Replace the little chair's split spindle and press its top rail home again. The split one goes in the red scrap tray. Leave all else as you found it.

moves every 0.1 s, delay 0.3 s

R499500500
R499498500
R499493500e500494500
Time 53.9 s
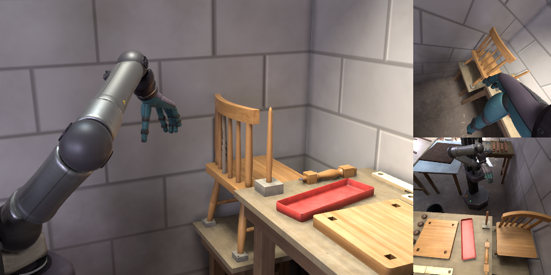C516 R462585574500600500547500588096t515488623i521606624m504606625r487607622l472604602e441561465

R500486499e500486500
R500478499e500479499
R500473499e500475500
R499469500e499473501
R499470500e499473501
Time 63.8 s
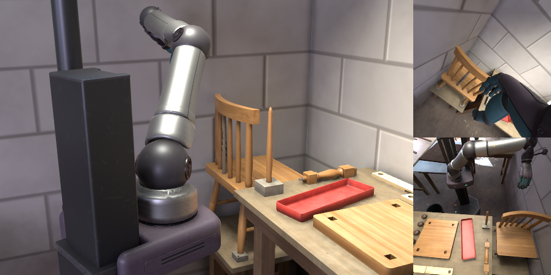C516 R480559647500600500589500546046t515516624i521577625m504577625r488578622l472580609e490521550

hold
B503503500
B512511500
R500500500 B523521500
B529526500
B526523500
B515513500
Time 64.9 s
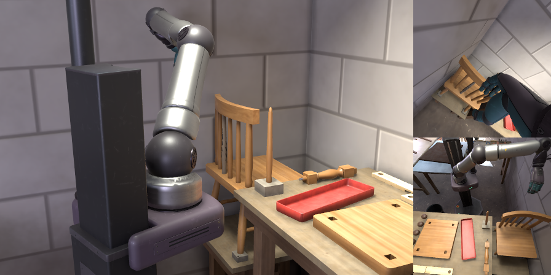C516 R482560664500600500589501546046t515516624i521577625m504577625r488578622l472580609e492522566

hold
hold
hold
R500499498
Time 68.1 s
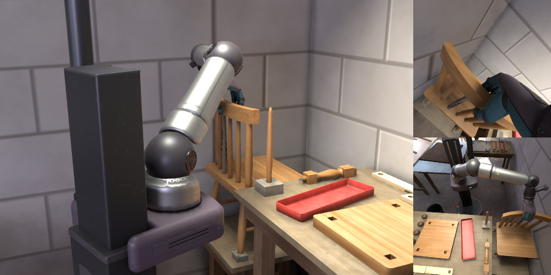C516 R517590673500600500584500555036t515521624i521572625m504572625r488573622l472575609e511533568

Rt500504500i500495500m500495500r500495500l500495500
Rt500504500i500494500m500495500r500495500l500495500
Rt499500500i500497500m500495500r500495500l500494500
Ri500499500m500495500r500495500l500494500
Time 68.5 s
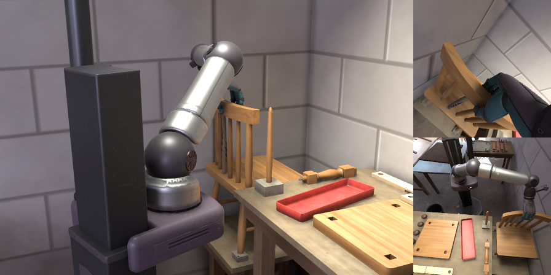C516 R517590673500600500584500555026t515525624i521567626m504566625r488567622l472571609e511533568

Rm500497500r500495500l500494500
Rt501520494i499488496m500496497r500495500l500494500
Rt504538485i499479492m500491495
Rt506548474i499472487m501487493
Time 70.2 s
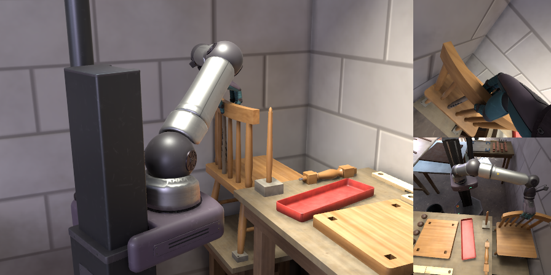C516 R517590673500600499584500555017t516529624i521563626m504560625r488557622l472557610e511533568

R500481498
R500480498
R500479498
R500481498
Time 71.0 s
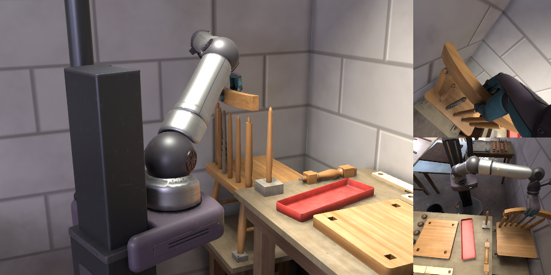C516 R517578673500600500584500555017t517530624i521563626m504560625r488557622l472557610e508530567

hold
hold
hold
R500499497
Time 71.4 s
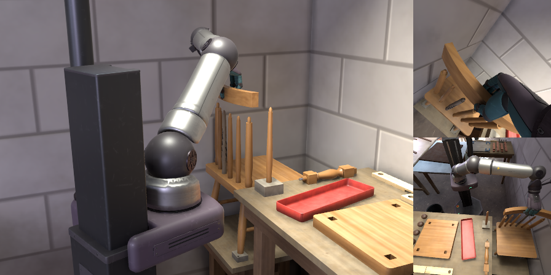C516 R517576673500600500584500555017t517529624i521563626m503560625r488557621l472557610e508530567

hold
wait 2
R508498492t502543478i499473488m502488494r501493497
R517497484t500536484i499477491m502490496r501494498e516494487
R531497473500501500500t498530488i500480493m502491496r500495498
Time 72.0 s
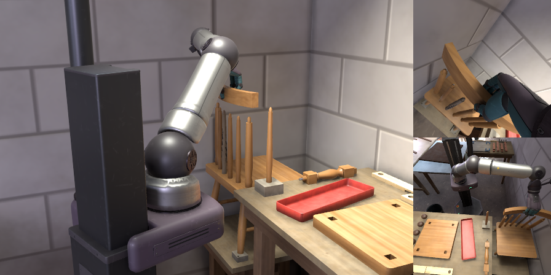C516 R517576673500600500584500555017t517529624i521563626m503560625r488557621l472557610e508530567

R539497464t497526490i502482494m501493497r500497499
R547499455500501500500t497524492i499484495m500493497
R550500449501501501500t498522492i499485495m500494497e531478451
R552502445t498521493i499486496m500494498e529480448
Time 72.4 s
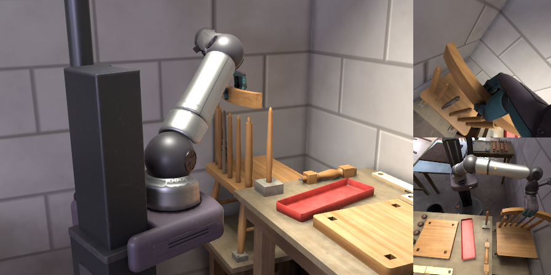C516 R522576668500600500584500554018t516529624i521563626m504560625r488557622l472557610e513527562

R551503443i500488496m500495498e524481447
R548505441500501500500t498520494e517482447
R545507439e512483447
R542509437t498519494i499489496e508484447
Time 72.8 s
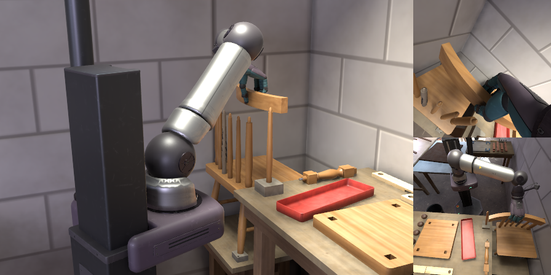C516 R539577652499600501585500553018t515528624i520562626m504560625r487557622l472557610e523519545

R540510436500501500500m501496498e504485447
R536512434e499486448
R533515433t499519495i500490497e495487449
R530516432e492488451
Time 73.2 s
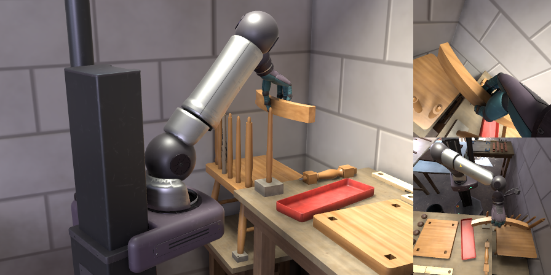C516 R556580631499600501585500553019t514527624i521562626m504560625r487557622l472557610e528513526

R528518431e490490453
R526519431e489492455
R525520431e488495458
R524521431500501500500e488497460
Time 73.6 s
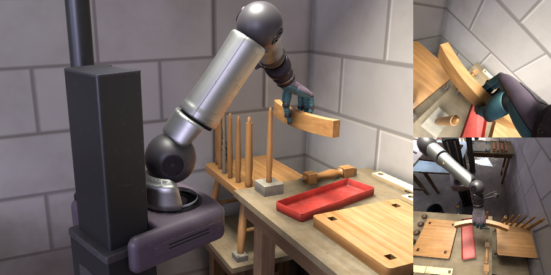C516 R569585608499600501585500552019t514527625i521562626m505560625r487557622l472557610e527508507

R523523431e489500462
R521525432e491502463
R519526432e493504464
R518527432500501500500e494506464
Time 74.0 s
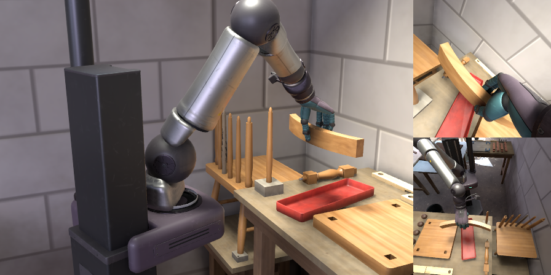C516 R578593584499600501586500552019t514527625i521562626m505560625r487557622l472557610e523505492

R517528432t500519495
R515530433501501500500
R514531433
R513533433500501500500e500519461
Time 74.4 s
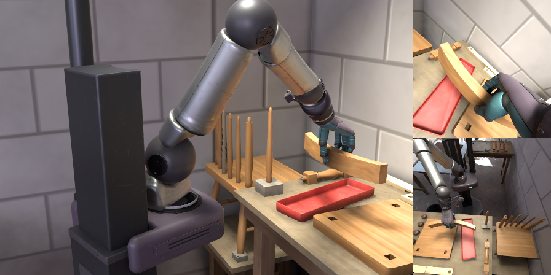C516 R586602559499600501586500551019t514527625i521562626m505560625r487557622l472557610e520506479

R513534437500501500500e502522463
R510538450e507519476
R506539467500501500500e513513493
R502534484e516505509
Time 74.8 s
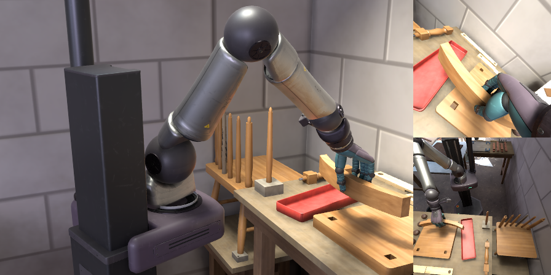C516 R591614536499600502586500550019t515527625i521562626m505560625r487557622l472557610e519511466

R500526494t501519495m500496499e515498520
R499517498e511497518
R499510500e507500510
R499506500e505504500
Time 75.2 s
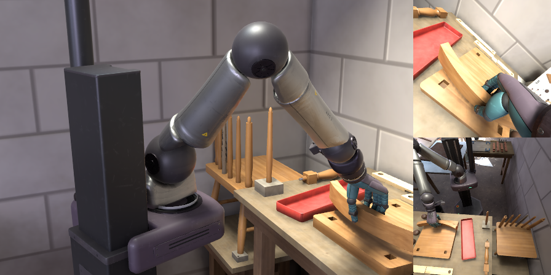C516 R594628521499600502587500549019t515527625i521562626m505560625r487557622l472557610e523517460

R499503500e503506495
hold
R500499500500500499500
hold
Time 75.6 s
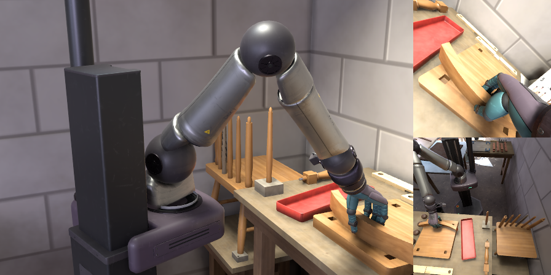C516 R594633521499600502587500549019t515527625i521562626m504560626r487557622l472557610e527517464

R499499500
hold
hold
Rt500514496i500492498m500497499r500497499
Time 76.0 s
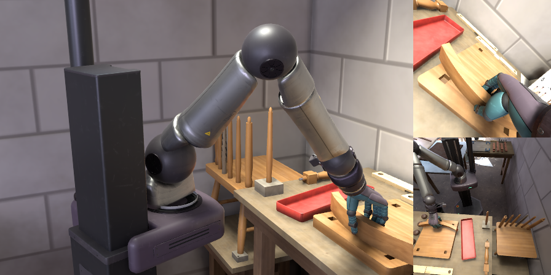C516 R595634521499600502587500549019t515527625i521562626m504560626r487557622l472557610e527518463

Rt500505499i500497499m500499499r500499500
R499500500t500499500i500501500m500501500r500501500l500501500
Rt500497500i500503500m500503500r500503500l500504500
Rt500495500i500505500m500505500r500505500l500506500
Rt500489499i500513499m500515499r501514499l500516500
Rt500493499i500510499m500512499r501511499
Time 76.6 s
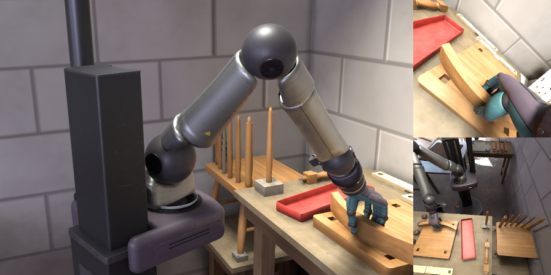C516 R595634521499600502587500549021t516526625i521563626m504561626r487558622l472557610e527518463

Rt500497500m500508500r500511500l500511500
Ri500501500r500506500l501507499
hold
Rr500502500l500502500
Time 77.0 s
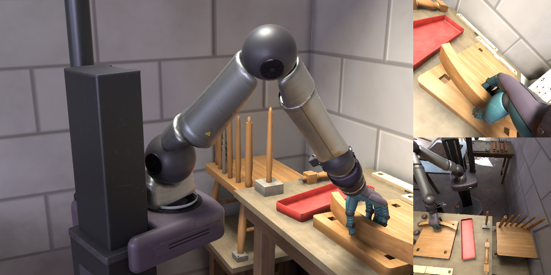C516 R595634521499600502587500549041t515517624i521574625m504573625r488569621l472571610e527518463

Rt500501500
hold
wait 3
R499499501
hold
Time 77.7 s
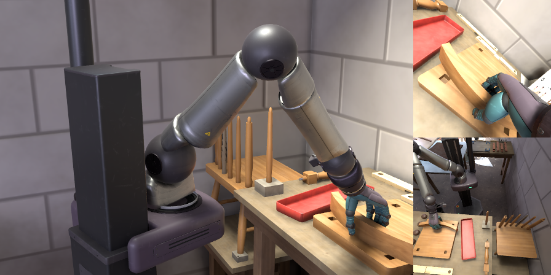C516 R595634521499600502587500549041t515519625i521575625m504575625r488575622l472577610e527518463

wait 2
R499489500t500505500i500495500m500495500r500495500l500496500
R498477501
R495462505t500503500i500499500m500499500l500496500
R489454513499498499500t500508498i500497499m500498499
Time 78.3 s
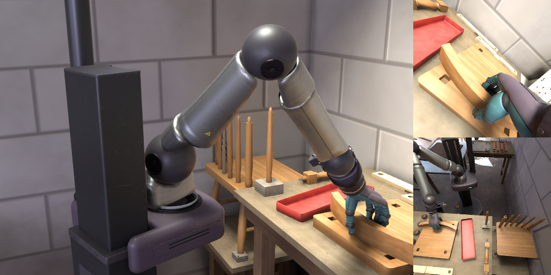C516 R595634521499600502587500549041t515519625i521575625m504575625r488575622l472577610e527518463

R477458529498496496500t499501500i500499500m500499500e471473516
R465468547496494494500e470459553
R457477559495493492500e467453580
R454481563495493492500t500499500
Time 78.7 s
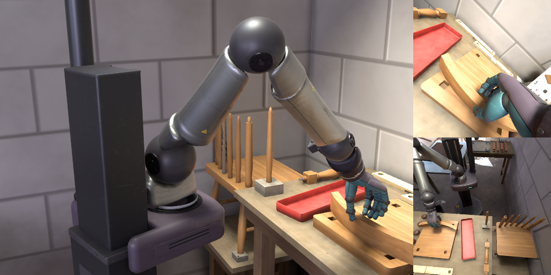C516 R593623523500600502587499550032t516524625i521571625m504572625r488570622l472573610e520514461

R452484562495492491500
R451488561495491489500
R451492560494490487500
R450496560494489485500
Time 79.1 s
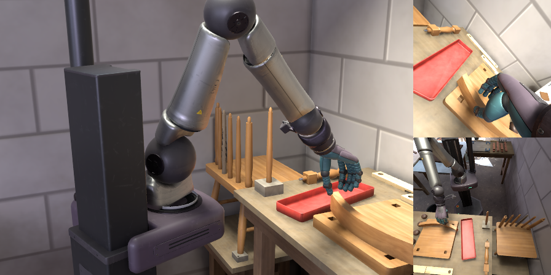C516 R580613541509600496582495556031t515524625i521570625m504570625r488570622l472573610e509500484

R449500560493487483500
R447504559493486481500
R447507558492485480500
R447510557492485479500
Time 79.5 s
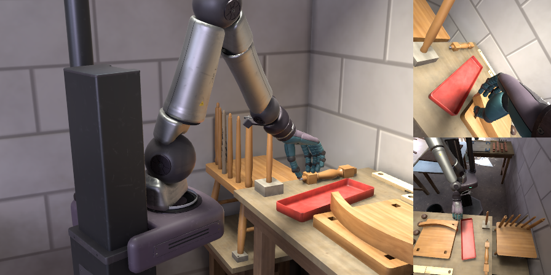C516 R564610562524597491574488566031t515524624i521570625m504570625r488570622l472573610e506497494

R448512558492484478500
R450513560492483477500e524539588
R453512562492482477500e509540587
R456512563492482477500e496540582
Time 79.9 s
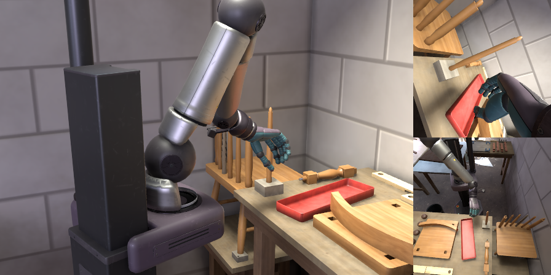C516 R546611583548587488557479580031t515524624i521570625m504570625r488570622l472573610e520503510

R458511563493481478500e485537574
R461511564493480478500e478536565
R464510565494480478500e475533556
R467511566494480479500
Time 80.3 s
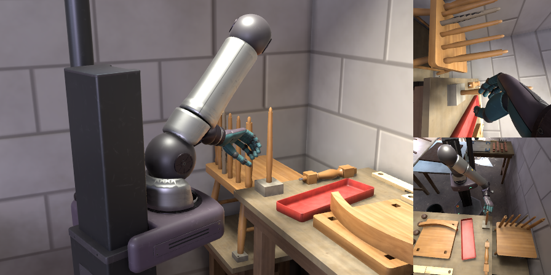C516 R530615606572569493532475592031t515524624i521570625m504570625r488570622l472573610e525517540

R469510567494480479500
R470510567494479479500
R472509567494479479500
R475508566495479480500e477528526
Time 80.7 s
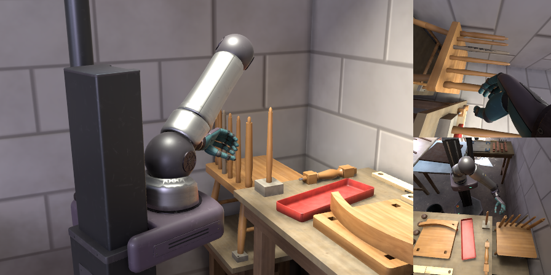C516 R517619630588547508503479598031t515524624i521570625m504570625r488570622l472573610e516529562

R479507560495481483500
R483506551496484485500
R487504538497487489500
R491502526498491492500
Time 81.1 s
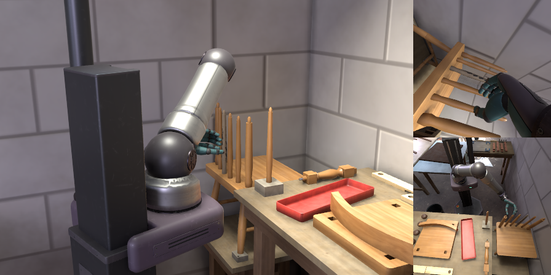C516 R507622655593524528474489596031t515524624i521570625m504570625r488570622l472573610e505539574

R496500514
R499499506499497499500
hold
hold
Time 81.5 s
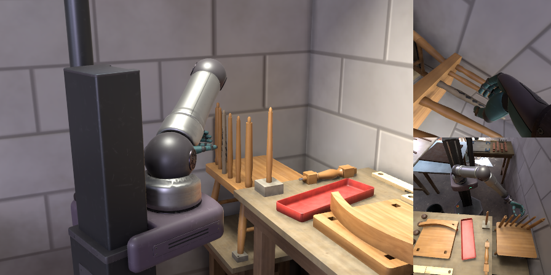C516 R501623671590511542458499591031t515524624i521570625m504570625r488570622l472573610e500546579

R500499498500500500500
hold
hold
R500499499
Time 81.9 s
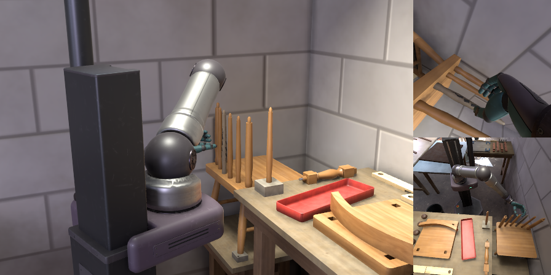C516 R501623673589510544456500590031t515524624i521570625m504570625r488570622l472573610e500546579

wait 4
R501498498
hold
hold
R500499498
hold
hold
R505499501
R511500503e499499500
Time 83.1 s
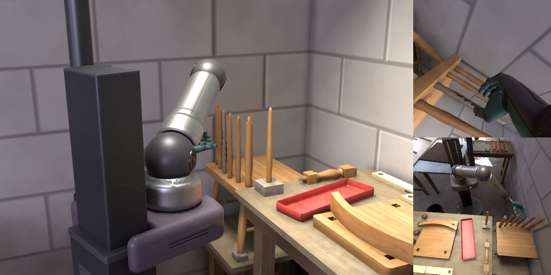C516 R501623672589511544456500590031t515524624i521570625m504570625r488570622l472573610e500546579

R518500505e496497500
R521500507501500500500
R521499508
R520499507
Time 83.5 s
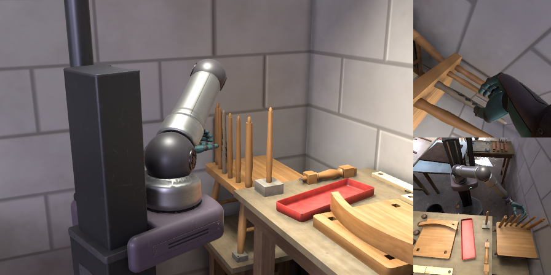C516 R503624673589511544456500590031t515524624i521570625m504570625r488570622l472573610e500546579

R516499505
R511499503
R506499502
hold
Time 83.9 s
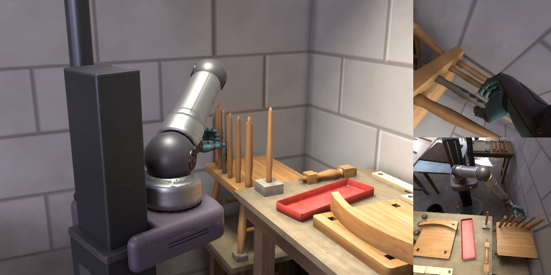C516 R511624676589510544456500590031t515524624i521570625m504570625r488570622l472573610e501546579

hold
hold
Rt500505500i500495500m500495500r500495500l500495500
hold
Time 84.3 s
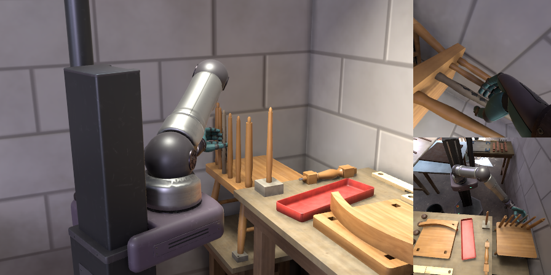C516 R513624677589510544456500590031t515524624i521570625m504570625r488570622l472573610e502546579

Rt500505500i500495500m500495500r500495500l500495500
Rt500505500i500495500m500494500r500495500l500494500
Rt500504500i500495500m500495500r500495500l500494500
Rt500504500i500495500m500494500r500495500l500494500
Rt500502499i500499499m500499499r500494500l500494500
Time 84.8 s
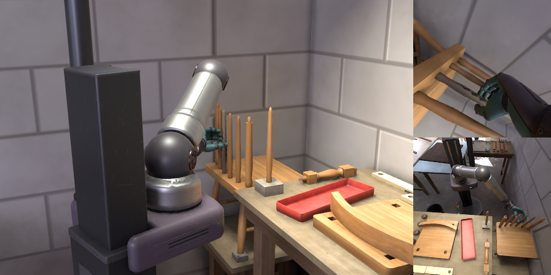C516 R513624677589510544456500590021t515529624i521565625m504565626r488565622l472567610e502546579

Rt501507498i500498499m500499499
Rt501512496i500496498m500499498r500499499
Rm500498499r500498499
hold
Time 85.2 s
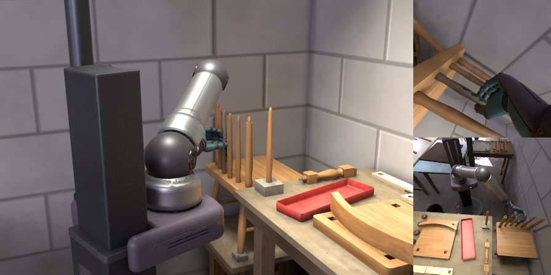C516 R513624677589510544456500590016t515530625i521562625m504561625r488560622l472559610e502546579

Rr500498499
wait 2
Rt502521493i499490497m500494498r501497499
Rt504536483i499481493m500490496r501495498
R500498499t506545474i499476489m500487494r501493497
R500496499i499476489
R500493499t507544474i500475489m501487494l501498499
R499489499
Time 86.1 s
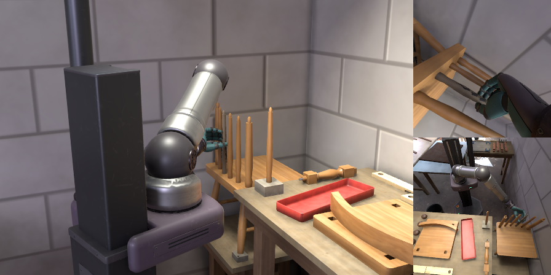C516 R513624677589510544456500590013t515533624i521561625m504560625r488561622l472558610e502546579

R499487499l500498499
R499486499
R500486499
R500485499
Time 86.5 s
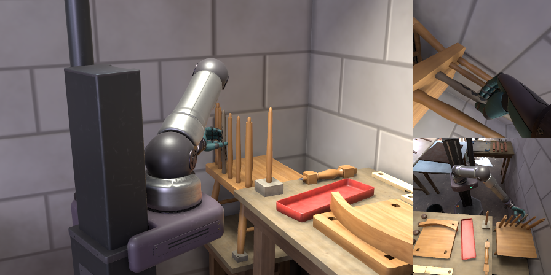C516 R513622677589510544456501590011t516534624i519561625m504560625r488560621l473557609e502544578

R500484499
R499482499
R499487498t504542475i501474488l500499500
R500494498t501541476i501472487
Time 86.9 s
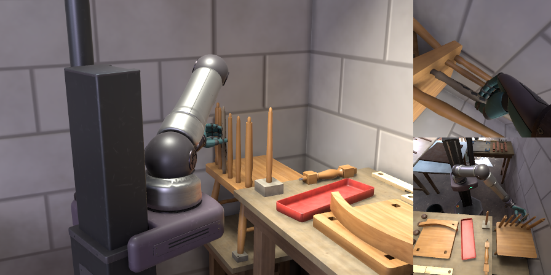C516 R513619677589511544456501590011t517534624i519561625m504560625r488560621l473557609e502542577

hold
R500499499
hold
Rt499541476
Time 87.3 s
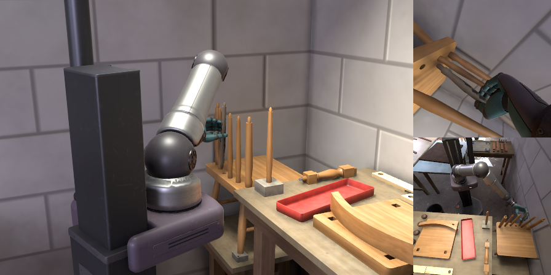C516 R513614677589510544456500590010t519535623i521562626m504560625r488558621l473556609e501539575

hold
R499499497t498539478i498475489m501489495r500496499
R491498494t496532484i498479491m501491496r500497499
R482495488t494524489i500483493m501493497l500501500
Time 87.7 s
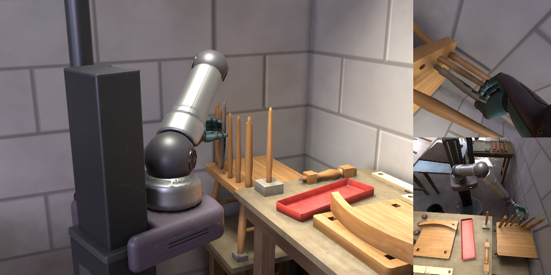C516 R513614678589510544456500590011t519535623i522562626m504560625r488559621l473556609e501539575

R474490475499500502500t494518493i503485495m500494498r500498499
R474486461498501504500t493515494i501488496m500494498
R488480446497501508500t494514495i500490497m500495498r500498499
R503477436495502511500t496514496i499492498m500496499
